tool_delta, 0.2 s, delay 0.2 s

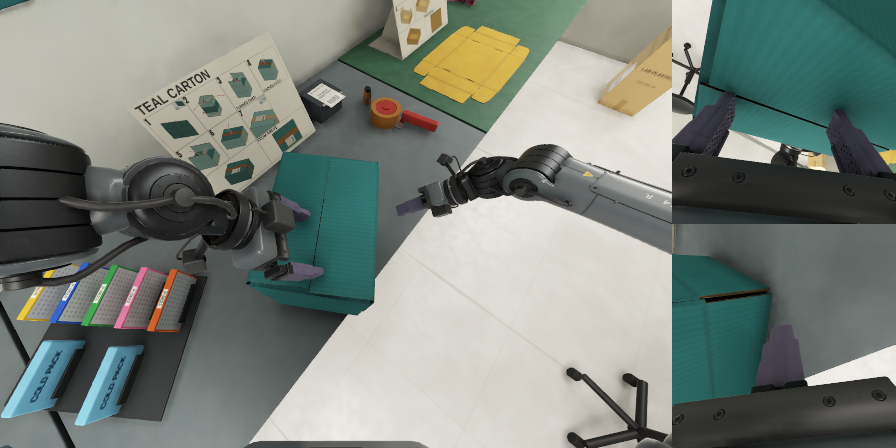R 178 532 299, -69 73 4, 71 65 27, 0. L -50 351 136, 52 84 13, -24 0 97, 94. Base. Head 0 64. Camera 601, 0 90 44, 100 0 0

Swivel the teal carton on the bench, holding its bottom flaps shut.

R500500500500500500501 L482485520503501506501 B509509530
